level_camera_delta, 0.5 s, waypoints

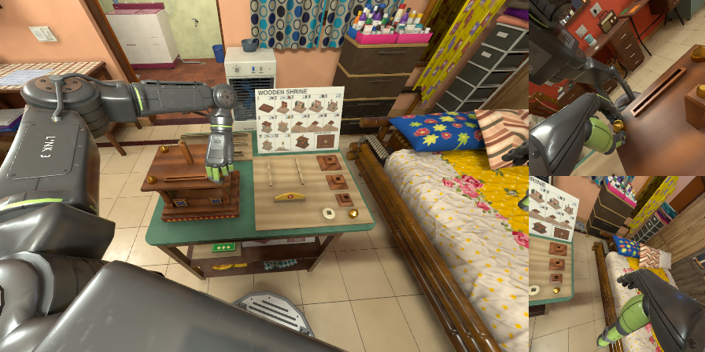R 424 235 192, 0 100 0, 55 0 84, 96, tips 15 -12 123, 21 106 124, 4 106 125, -13 107 122, -28 104 102. L -141 439 373, -1 100 1, 9 -1 100, 17, tips 15 -33 123, 23 -64 125, 6 -66 124, -10 -40 64, -21 -39 57. Base. Head 18 50. Camera 1417, 0 77 64, 100 0 0

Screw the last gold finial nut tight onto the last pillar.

R500500500500500500500 L502500499500558500484t499489497i500505499m500506498r500500495l500499496 B500500500
